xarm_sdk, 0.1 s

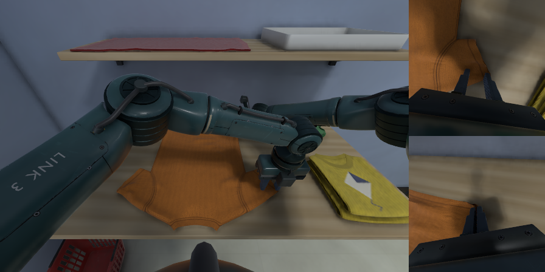R 689 -119 798, 64 28 -71, 40 -91 1, 4. L 394 -195 802, 12 -1 -99, -1 -100 1, 32. Base. Head 0 38. Camera 115 0 1206, 79 0 -62, 0 -100 0
right.set_servo_cartesian([689.0, -118.8, 797.6, 179.2, -44.5, 24.4])
right.set_gripper_position(27)
left.set_servo_cartesian([393.9, -194.6, 802.0, 179.6, -6.9, -0.7])
left.set_gripper_position(251)
base.move(0.0, 0.0, 0.0)
head.move(-0.1, 38.0)

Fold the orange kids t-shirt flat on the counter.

right.set_servo_cartesian([687.3, -116.2, 792.7, 179.5, -44.1, 24.3])
right.set_gripper_position(17)
left.set_servo_cartesian([394.4, -194.5, 802.0, 179.6, -6.9, -0.7])
base.move(-0.2, 0.0, 0.0)
head.move(-0.1, 37.9)
